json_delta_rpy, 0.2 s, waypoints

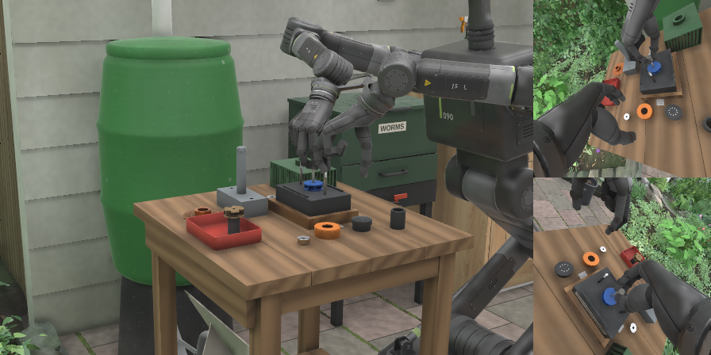R 529 -2 122, 0 3 -100, 90 43 1, 4, tips 14 38 124, 24 55 125, 6 59 124, -10 43 56, -22 41 50. L 571 168 153, 0 0 -100, -51 86 0, 66, tips 15 -6 125, 24 -87 126, 7 -87 126, -10 -41 66, -21 -39 59. Base. Camera 1424 1340 519, -48 -84 -26, -87 50 1

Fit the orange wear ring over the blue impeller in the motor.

{"right": {"position": {"x": 0.3, "y": 0.0, "z": -6.1}, "rotation": {"roll": -0.7, "pitch": 0.0, "yaw": -0.1}, "grip": 0.00, "thumb": {"thumb_x": 0.2, "thumb_y": 12.6, "thumb_z": -4.6}, "index": {"index_x": -1.2, "index_y": -4.4, "index_z": -1.7}, "middle": {"middle_x": 0.3, "middle_y": -9.4, "middle_z": -4.7}, "ring": {"ring_x": -0.2, "ring_y": -0.2, "ring_z": -0.1}, "little": {"little_x": 0.4, "little_y": 0.0, "little_z": -0.1}}, "left": {"position": {"x": -0.1, "y": 0.1, "z": 0.1}, "grip": 0.68, "thumb": {"thumb_x": 0.0, "thumb_y": -0.1, "thumb_z": 0.0}, "index": {"index_x": 0.0, "index_y": -0.2, "index_z": 0.0}, "middle": {"middle_x": 0.0, "middle_y": -0.2, "middle_z": 0.0}, "ring": {"ring_x": 0.0, "ring_y": 0.0, "ring_z": -0.4}, "little": {"little_x": -0.6, "little_y": -0.3, "little_z": -0.8}}, "base": {"forward": -0.1, "left": -0.1, "turn_left": 0.0}}
